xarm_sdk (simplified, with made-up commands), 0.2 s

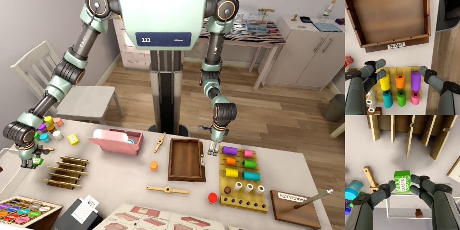R 455 -616 72, 0 -31 -95, 100 -3 1, 25, tips 0 -20 145, 12 22 146, -12 22 146. L 407 230 126, 0 0 -100, -97 26 0, 66, tips 0 42 146, 12 -41 146, -12 -41 146. Base. Camera 836 29 817, -67 1 -74, 1 100 1
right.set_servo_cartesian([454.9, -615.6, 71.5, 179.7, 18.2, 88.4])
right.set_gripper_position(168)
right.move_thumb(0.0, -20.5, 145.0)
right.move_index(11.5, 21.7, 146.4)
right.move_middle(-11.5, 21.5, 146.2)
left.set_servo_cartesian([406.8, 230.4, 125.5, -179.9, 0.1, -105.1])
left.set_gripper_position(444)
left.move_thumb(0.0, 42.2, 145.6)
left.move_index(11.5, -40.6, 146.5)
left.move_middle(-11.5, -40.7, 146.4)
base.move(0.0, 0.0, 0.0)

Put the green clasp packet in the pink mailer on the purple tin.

right.set_servo_cartesian([432.5, -591.9, 75.5, 175.0, 20.3, 92.8])
right.set_gripper_position(70)
right.move_thumb(0.0, -12.6, 142.4)
right.move_index(11.5, 15.3, 144.9)
right.move_middle(-11.5, 14.7, 144.3)
left.set_servo_cartesian([406.7, 230.4, 125.5, -179.9, 0.2, -105.1])
left.set_gripper_position(448)
left.move_thumb(0.0, 42.7, 145.5)
left.move_index(11.5, -41.0, 146.5)
left.move_middle(-11.5, -41.1, 146.4)
base.move(0.1, 0.0, 0.0)
